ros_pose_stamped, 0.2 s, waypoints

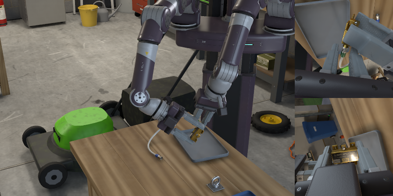R 524 -73 105, -3 85 -53, 17 -52 -84, 54. L 473 -67 124, -16 -36 -92, 29 -91 30, 25. Camera 1724 67 818, -87 -22 -43, -24 97 -2
right_pose: {position: {x: 0.5236, y: -0.0733, z: 0.1048}, orientation: {x: -0.870, y: -0.081, z: -0.030, w: 0.485}}
right_gripper: {position: 0.0538}
left_pose: {position: {x: 0.4726, y: -0.0673, z: 0.1236}, orientation: {x: 0.971, y: 0.133, z: -0.104, w: 0.169}}
left_gripper: {position: 0.0253}

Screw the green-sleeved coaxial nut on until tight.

right_pose: {position: {x: 0.5232, y: -0.0729, z: 0.1049}, orientation: {x: -0.870, y: -0.080, z: -0.031, w: 0.485}}
right_gripper: {position: 0.0442}
left_pose: {position: {x: 0.4726, y: -0.0673, z: 0.1238}, orientation: {x: 0.970, y: 0.135, z: -0.107, w: 0.169}}
left_gripper: {position: 0.0299}
